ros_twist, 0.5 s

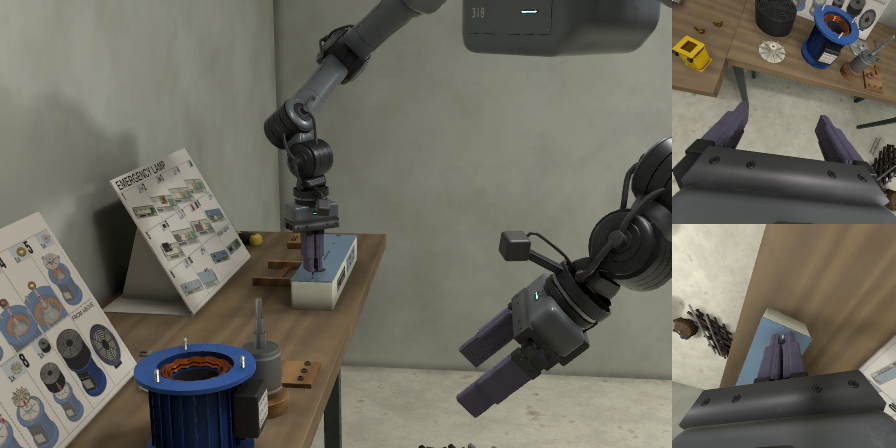R 291 -322 911, 0 0 -100, 100 1 0, 7. L 466 464 1012, 54 -48 -69, -58 -81 11, 94. Base. Camera 974 1170 1383, -43 -87 -23, -90 44 -2

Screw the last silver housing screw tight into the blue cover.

right_twist: {linear: {x: 0.000, y: -0.001, z: -0.011}, angular: {x: 0.00, y: 0.00, z: 0.00}}
right_gripper: {position: 0.000}
left_twist: {linear: {x: 0.000, y: 0.000, z: 0.000}, angular: {x: 0.00, y: 0.00, z: 0.00}}
left_gripper: {position: 0.094}
cmd_vel: {linear: {x: 0.000, y: 0.000}, angular: {z: 0.000}}
